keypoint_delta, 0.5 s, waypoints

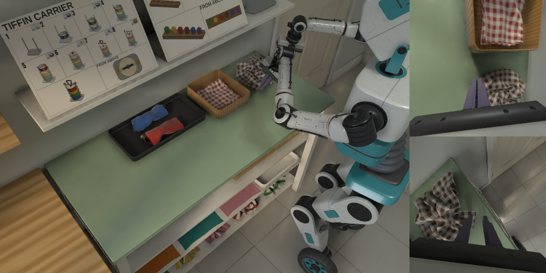R 401 1130 1533, -18 98 8, 98 18 -5, 30. L 285 1124 1356, -25 93 28, -67 -37 64, 2. Base. Camera 1942, 0 74 67, 100 0 0

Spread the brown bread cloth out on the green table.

R498503501500502499500501499 L500500500503502497497498503 B500500500
